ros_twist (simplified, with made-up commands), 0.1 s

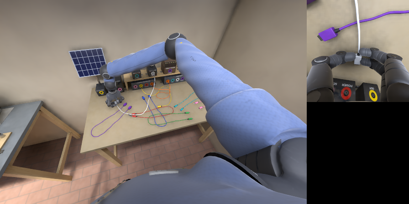R 790 150 853, 15 11 -98, -31 95 6, 8, tips 0 -17 158, 15 12 158, -15 17 160. Base. Head -15 49. Camera 133 -23 1566, 63 -17 -76, -26 -97 0

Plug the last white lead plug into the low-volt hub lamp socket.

twist: {linear: {x: 0.002, y: -0.019, z: 0.033}, angular: {x: 0.00, y: 0.00, z: 0.00}}
gripper: {position: 0.000}
thumb: {thumb_x: 0.000, thumb_y: 0.025, thumb_z: -0.020}
index: {index_x: 0.000, index_y: -0.020, index_z: -0.015}
middle: {middle_x: 0.000, middle_y: -0.020, middle_z: -0.015}
cmd_vel: {linear: {x: 0.000, y: 0.000}, angular: {z: 0.00}}
head: {pan: 0.00, tilt: 0.00}
